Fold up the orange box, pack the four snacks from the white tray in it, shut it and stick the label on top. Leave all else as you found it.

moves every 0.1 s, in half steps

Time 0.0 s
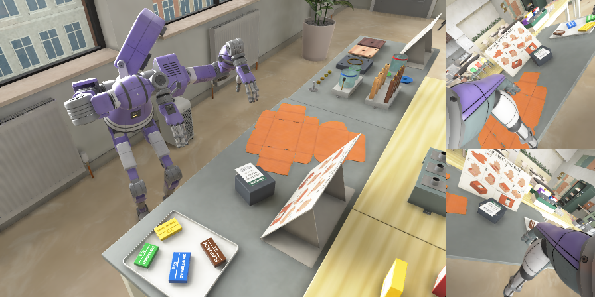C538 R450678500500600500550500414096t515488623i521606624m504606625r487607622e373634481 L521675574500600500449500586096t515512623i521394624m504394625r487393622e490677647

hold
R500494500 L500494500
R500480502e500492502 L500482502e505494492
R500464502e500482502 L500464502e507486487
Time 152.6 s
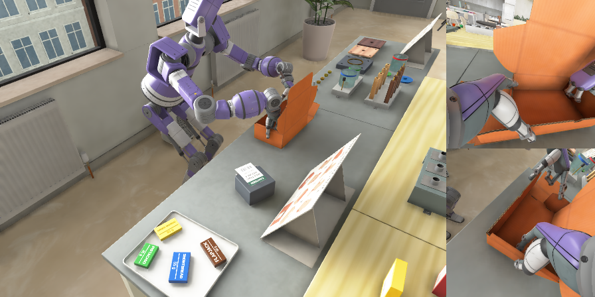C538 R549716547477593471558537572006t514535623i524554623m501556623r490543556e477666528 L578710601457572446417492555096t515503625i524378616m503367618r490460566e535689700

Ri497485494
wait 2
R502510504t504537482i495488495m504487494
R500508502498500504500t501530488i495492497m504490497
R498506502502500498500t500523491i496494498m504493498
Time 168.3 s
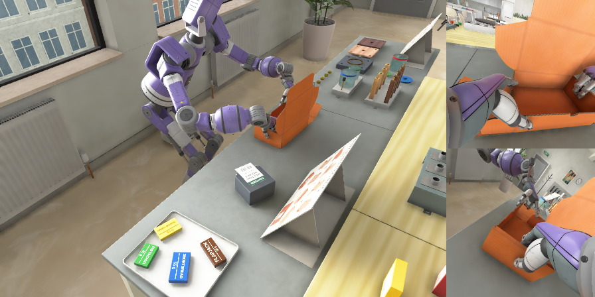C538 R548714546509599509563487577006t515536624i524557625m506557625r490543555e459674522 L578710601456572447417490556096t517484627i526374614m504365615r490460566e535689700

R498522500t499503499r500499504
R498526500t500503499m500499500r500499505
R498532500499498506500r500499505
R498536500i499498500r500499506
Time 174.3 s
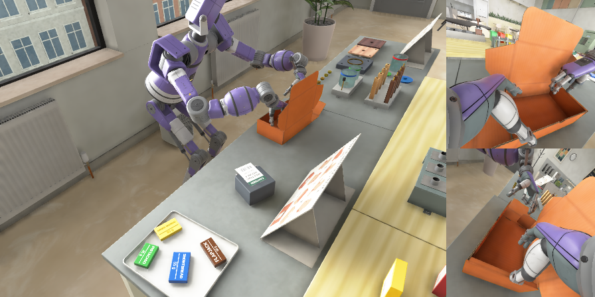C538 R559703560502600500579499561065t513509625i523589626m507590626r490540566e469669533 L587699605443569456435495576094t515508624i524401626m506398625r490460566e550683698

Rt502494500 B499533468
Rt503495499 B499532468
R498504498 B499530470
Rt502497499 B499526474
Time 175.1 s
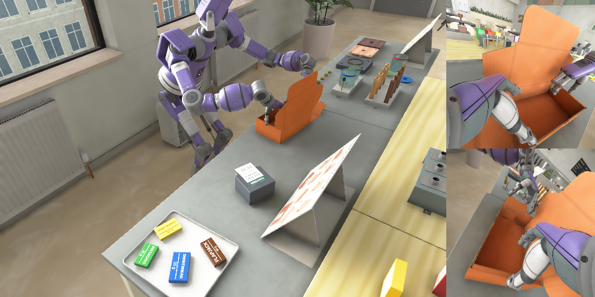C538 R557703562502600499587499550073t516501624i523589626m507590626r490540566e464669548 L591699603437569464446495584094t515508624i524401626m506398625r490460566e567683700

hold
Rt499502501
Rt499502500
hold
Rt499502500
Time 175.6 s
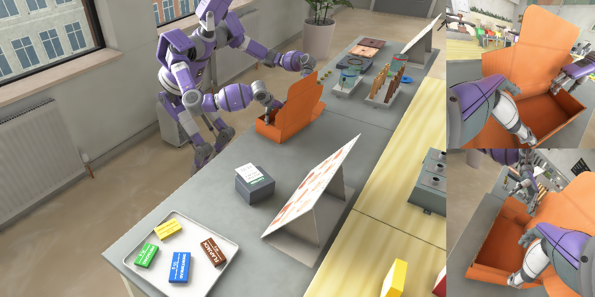C538 R557703562502600499587498549071t515503624i523589626m507590626r490540566e464669548 L591699603437569464446495584094t515508624i524401626m506398625r490460566e567683700

Rt499502500
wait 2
R502496502500496500500t499500500i500498500m500497500 L501498510500504496500
R504492504500490502500t500506500i500499500 L500498522501510490500
R511488513500486502500t501508500i500497500m500496499r500501498 L501496538500516482500
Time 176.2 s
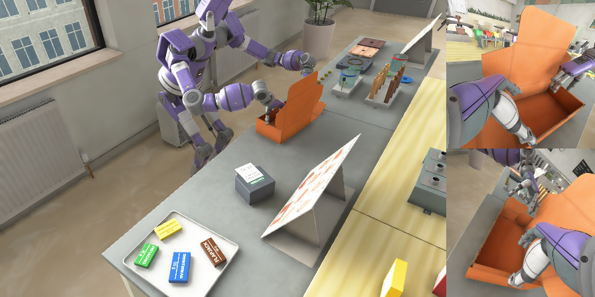C538 R557703562502600500585499552068t514505624i523588626m507588626r490540566e465668548 L591698605439571466449497586094t515508624i524401626m506398625r490460566e567683701

R518492522500486502500t501510500i500497500m500496499 L500494550500522476500
R523516530500490502500t500499500i500499500m499500500r500500501 L499492554502524474500
R523544532500494502500m500501501 L497494556502524474500
R516572523 L495498558500524474500
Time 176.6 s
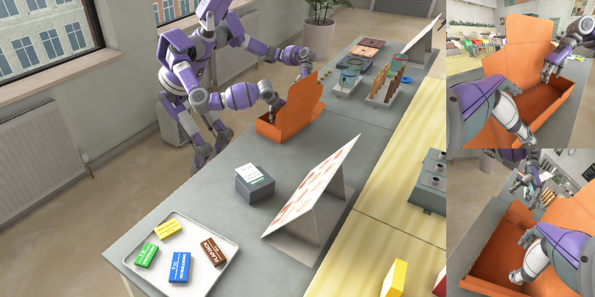C538 R561704567500600500581500559060t515511625i523586626m506585625r490540565e471669551 L591697615447581475462504592094t515508624i524401626m506398625r490460566e567680709

R509584515m500501500 L493502558502526474500
R503578506 L489504557502526474500
R502560502 L487506557500526474500
R500538500 L485510557502526472500
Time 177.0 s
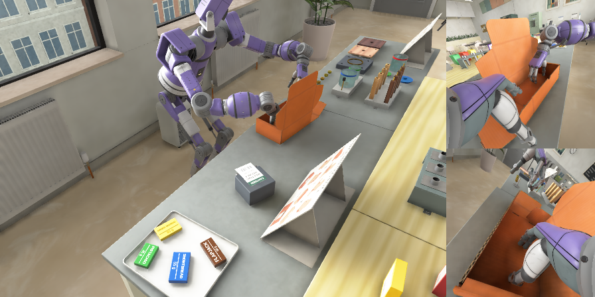C538 R563722570500600500581500559064t515507624i523587626m506587625r490540566e472676555 L589699630463592485484509598094t515508624i524401626m506398625r490460566e565677719

R500522500 L485510555502526472500
R498518500 L488516547502524474500
R498520498 L493524539502524474500
R498520498 L498538524500526474500
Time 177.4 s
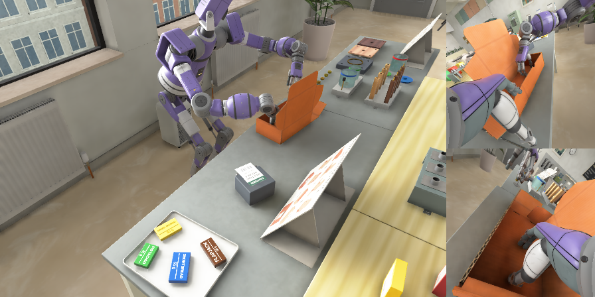C538 R563723570501600500581499559064t515507624i523586626m506586625r490540566e472677556 L587701640479597492502509600094t515508624i524401626m506398625r490460566e562673729

L503548508500524476500
L512548495502520478500
Rm500502500 L521540486502514480500
L533526473501504488500
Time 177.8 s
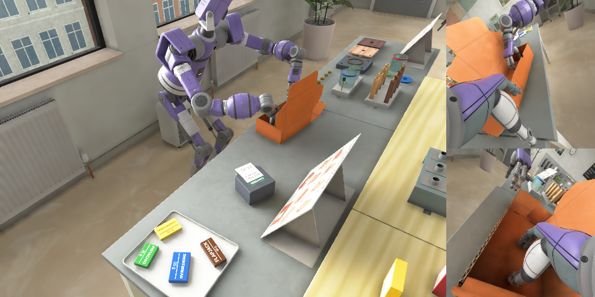C538 R563723570501600500581499559064t515507624i524586626m506586625r490540566e472677556 L590712641497600494521506598094t515508624i524401626m506398625r490460566e561676727

Rt500501500i500502499 L538512459500494496500
Rm500502501 L531504446500490498500
L518500437500486500500
L500500434500484500500
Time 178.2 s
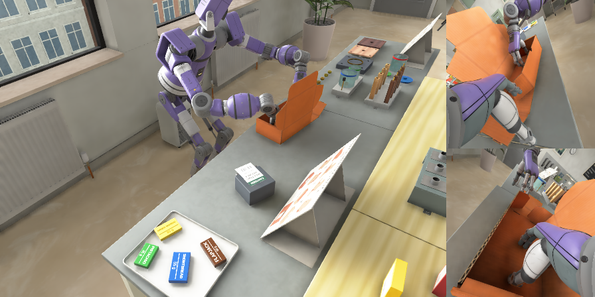C538 R563723570501600499581500559066t515506624i524587625m506586625r490540566e472677556 L596713632499600495516506598094t515508624i524401626m507399625r490460566e564680717

L483500436500486500500
Rt500502501i500499501 L469500443500486500500
L458502452500486500500
L445502463500488500500i500494498
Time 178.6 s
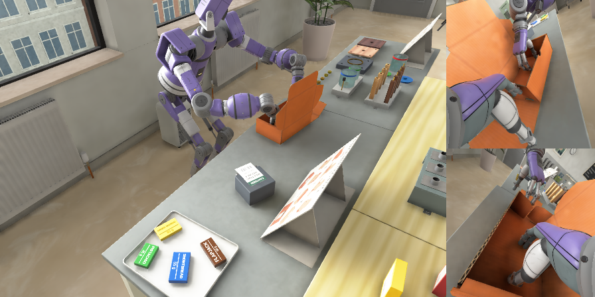C538 R563723570501600499581500559066t515506625i524587625m506586625r490540566e472677556 L590713618500600495504505600093t515508624i523402627m506398625r490460566e564684710

Rt499503500 L440500475500488500500
Rt500504500i500498500m500499501r500500499 L441500487500488500500i501493497
Rt500509500i500495500m500496500r500500497 L448500495500490500500
Rt500516499i499492500m500493499 L472496500500494500500i502493497
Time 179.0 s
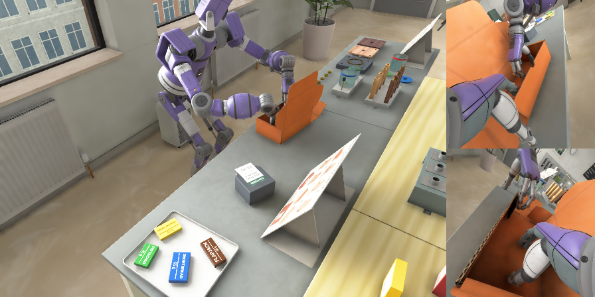C538 R563723570501600499581500559066t515506625i524587625m506586625r490540566e472677556 L579713615500600495496505600095t515508624i523400626m506398625r490460566e562687711

Rt500514499r500500497 L500488500500500500500i502494497
Rt500512500i500495500m500497500r500500497 L526474498500506500500i502495497
Rt500507500i500496500m500502501r500500497 L544460500500510500500i501495497
Rt500502500i500497500m500504501r500500497 L550448504500510502500i501495497
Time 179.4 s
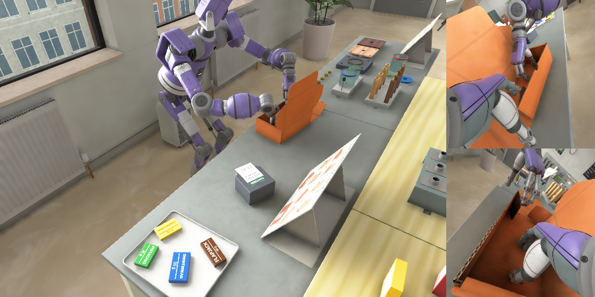C538 R563723570500600499581500559056t515512624i524585625m506581625r490540561e472677556 L581707615500600495498505600096t515508624i524398625m506398625r490460566e564684709

Rt500500501i500499500 L549440508500506502500i500494497
Rt500499500m500503500r500501499 L551444516497498506500i500499499
Rt500498500m500503500r500501500 L550460522493490509500i499501500
Ri499500500r500501502 L552478529489482515500
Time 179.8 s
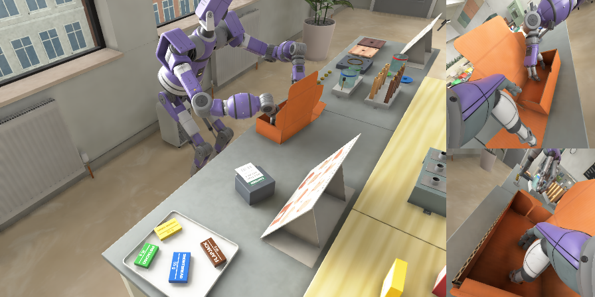C538 R563723570500600499581500559058t515512624i524585625m506583625r490541560e472677556 L591696619496600492497508600095t515508624i524399626m506398625r490460566e568678709

Rt500498500i500501500 L551492535486476519500
Rm500502500r500500503 L551504539486472519500
Rt500497500 L547512538488472521500
Rr500499502 L543518538488472521500
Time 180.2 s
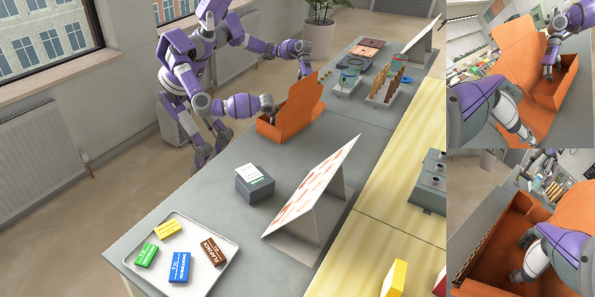C538 R563723570501600499581500559059t515511624i524585625m506585625r490541563e472677556 L601696626485597480476516596094t515508624i523402627m506398625r490460566e565678716

L541522540486472519500
Rm500501501 L541524542486472519500
Rr500500501 L539526540486472519500
L535532537486472521500
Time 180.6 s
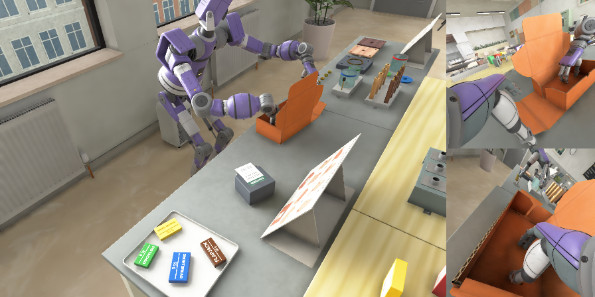C538 R563723570501600500581500559059t515511624i524585625m506585625r490540564e472677556 L609699634477592468457520588094t515508624i523402627m506398625r490460566e561680723

L531538533488474521500
L530544529488474519500
L526546524488474519500
L519540518491478515500
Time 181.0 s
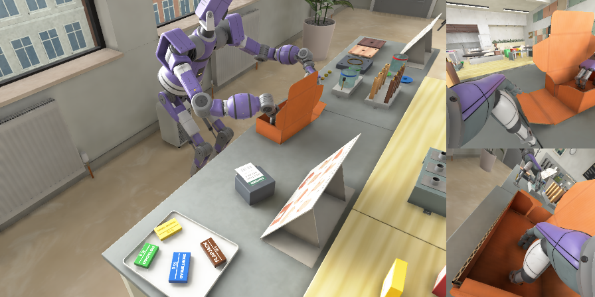C538 R563723570501600499581500559059t515511624i524585625m506585625r490540564e472677556 L615709641471583452435520573094t515508624i523402627m506398625r490460566e556685725

L513528511493486509500
L507514507
hold
hold
hold
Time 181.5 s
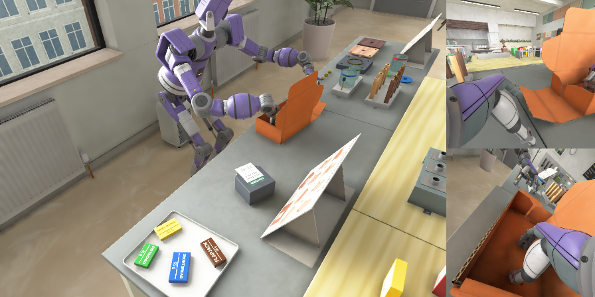C538 R563723570501600499581500559059t515511624i524585625m506585625r490540564e472677556 L617712643471580448430519568094t515508624i523402627m506398625r490460566e554687726

hold
L502502498
L502502496
hold
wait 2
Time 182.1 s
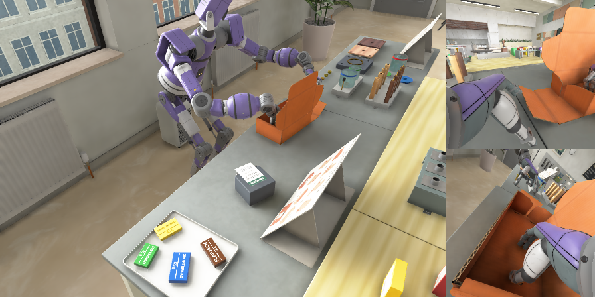C538 R563723570501600499581500559059t515511624i524585625m506585625r490540564e472677556 L617712643471580448430519569094t515508624i523402627m506398625r490460566e554687725

L504512500500498502500
L506524503502498502500
L508536503508500505500
L506542501511500509500
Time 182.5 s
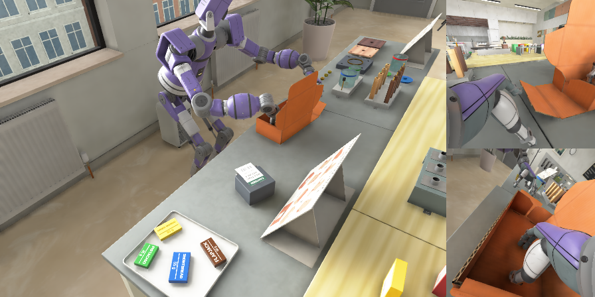C538 R563723570501600499581500559059t515511624i524585625m506585625r490540564e472677556 L618718643469581450429515569094t515508624i523402627m506398625r490460566e554687724

L499534492515500513500
L487522483517500514500
L474512472515500509500
L465506463510500505500
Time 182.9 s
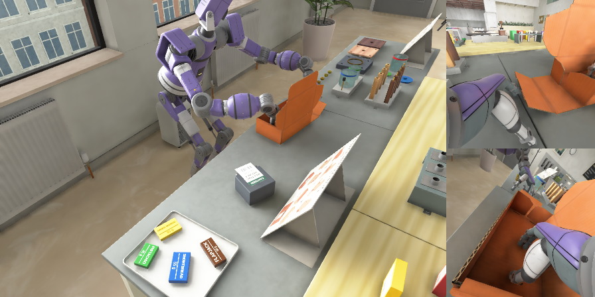C538 R563723570501600499581500559059t515511624i524585625m506585625r490540564e472677556 L614722639462583459428502570094t515508624i523402627m506398625r490460566e557687721

L459502458506500499500
L457500458507498495500e495500508
L465498465505498490500i501495498
L476494474503500486500i501494498
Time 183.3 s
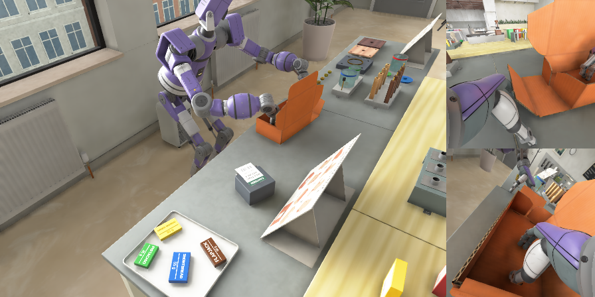C538 R563723570501600499581500559059t515511624i524585625m506585625r490540564e472677556 L606722632467586462427503569094t515508624i523402627m506398625r490460566e556687722

L485490485498500478500i501493497
L489484491496498472500i501493497
L487476489498496472500i501493497
L483466484502496472500i502494497
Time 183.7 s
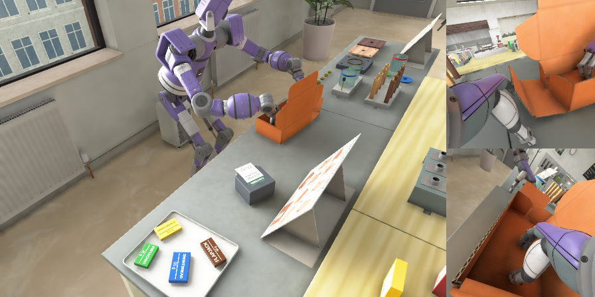C538 R563723570501600499581500559059t515511624i524584625m506585625r490540564e472677556 L603717629486591461428518567095t515508624i523399626m506398625r490460566e553687726

L478458478508498475500i502494497
L474456474512498481500i502493496
L471456467511500487500i503492496
L469460465509504491500i503492496
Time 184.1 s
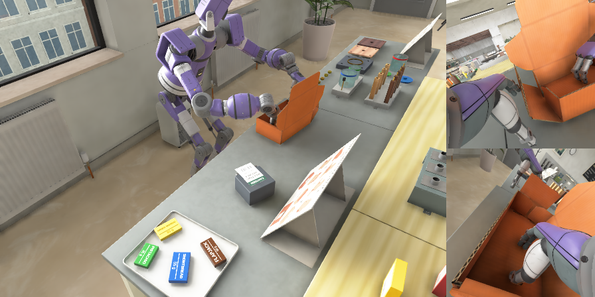C538 R563723570501600499581500559059t515511624i524585625m506585625r490540564e472677556 L598708624499595468430522568096t515508624i524394623m506398625r490460566e554688724

L467468463507510495500
L463474461504516496500i502498499
L464482457504520496500i501501501
L466490457502524496500i501503502
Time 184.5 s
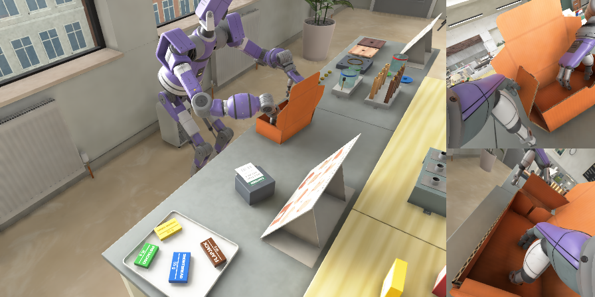C538 R563723570501600499581500559059t515511624i524585625m506585625r490540564e472677556 L591703617499596471438522575096t515508624i525390622m506398625r490460566e558688717

L475498466501528494500i501505503
L486502477497530492500i500506502
L499506488493530489500i500506502
L510508497489532487500i500506502
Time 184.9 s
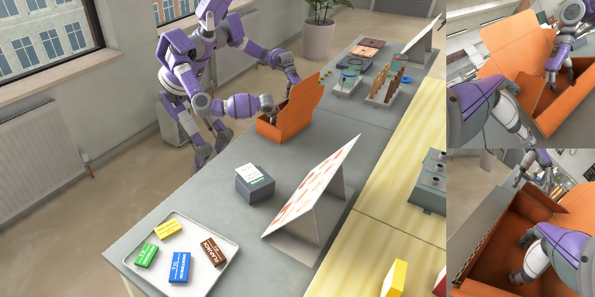C538 R563723570501600499581500559059t515511624i524585625m506585625r490540564e472677556 L588703611499595468459529587096t515508624i524395624m506398625r490460566e559687715

L516510501487532485500
L518510504489530483500i500504502
L516510503489530483500i500504501
L516510501489530485500
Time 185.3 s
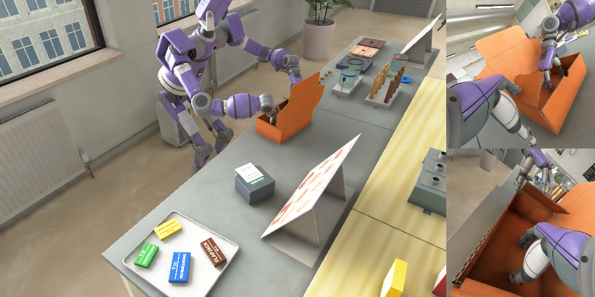C538 R563723570501600499581500559059t515511624i524585625m506585625r490540564e472677556 L592704612502591459484540590095t515508624i524399626m506398625r490460566e560684719

L514508501493524487500
L508508501497516492500
hold
Li501498499
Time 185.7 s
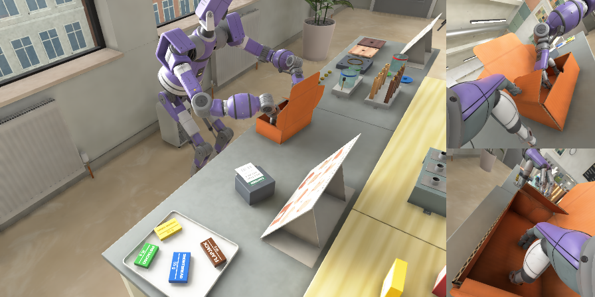C538 R563723570501600499581500559059t515511624i524585625m506585625r490540564e472677556 L593705612503590456495544590094t515508624i523401626m506398625r490460566e560684719

L500504498502502500500
Li501497498
Li501497498
Lt500495500m500503500
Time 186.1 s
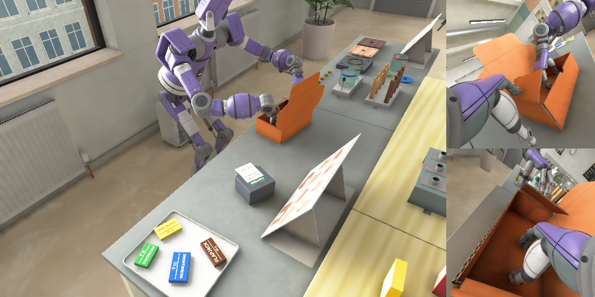C538 R563723570501600499581500559059t515511624i524585625m506585625r490540564e472677556 L593705612503590456495544590095t515508624i523400626m506398625r490460566e560684719

L503504494500508498500t500493500i500500499m500505500
L505502488498516496500m500505500
L505502486498520496500t500494500i500500499m500505500
L505504488498518498500t500493500i501499499m500505500
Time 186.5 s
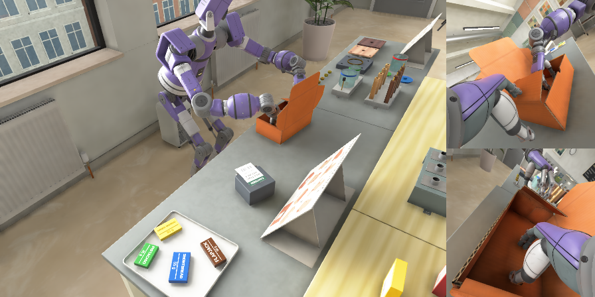C538 R563723570501600499581500559059t515511624i524585625m506585625r490540564e472677556 L594705610500589454506545589081t515500624i522404627m506404625r490460566e561685716

L505504488498518498500t500493500i501497498m500505500
L503502486496518498500t500493500i501492498m500505500
L499504486494512497500t500494500m500505500
L497506488492504497500t500494500m500505500
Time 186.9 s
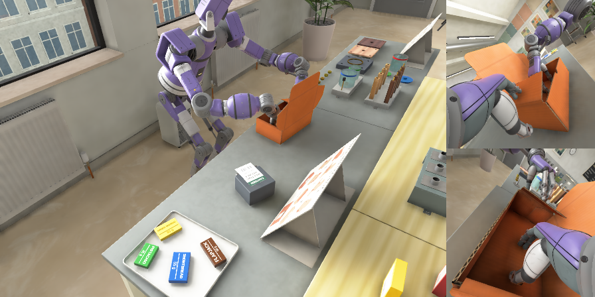C538 R563723570501600500581500559059t515511624i524585625m506585625r490540564e472677556 L594705608496587452516548586074t515493624i523399626m506409625r490460566e561687711

L497506490490500497500t500495500m500505500
L497506490490500499500t500495500m501505500
L495506488490502499500m501505501
L495508488488502499500t500496501m501505501
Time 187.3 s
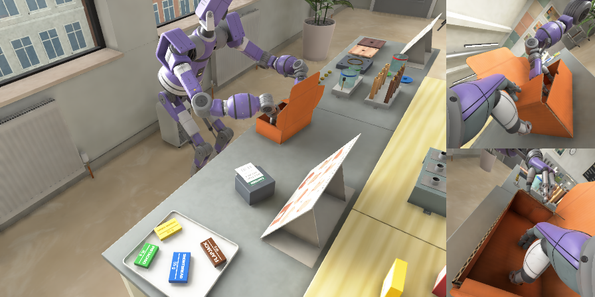C538 R563723570501600499581500559059t515511624i524585625m506585625r490540564e472677556 L593705606497583444517555582066t515487624i523396625m506416625r490460566e559690710

L495510490488504499500m501504501
L495510490488504501500t500498500m500505500
L497510490486504501500t500498500m500505500
L497512490486506501500m501500500
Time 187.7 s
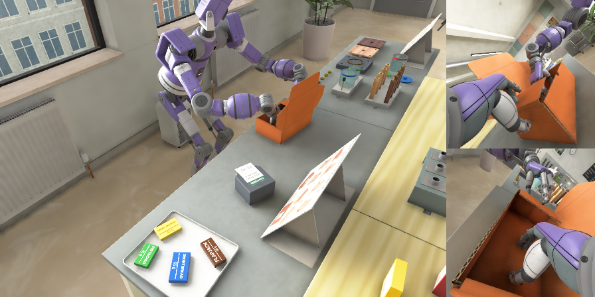C538 R563723570501600499581500559059t515511624i524585625m506585625r490540564e472677556 L592706603496576435520565574060t515484625i523396625m506422625r490460566e556694708

L499512490488508501500t500498500m500498501
L501512490492510501500t500498500
L503508490500514500500t500498500
L505506490508518497500t501495499i500503501m500504499
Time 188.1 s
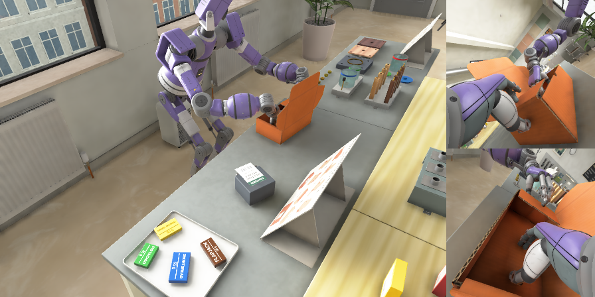C538 R563723570501600499581500559059t515511624i524585625m506585625r490540564e472677556 L592707602490572432525568569060t515483625i523396625m506419626r490460566e556696703

L505506490512520497500r500500498
L503506492512518497500
L503506492514518495500r500500498
L505506492517520493500i500501500
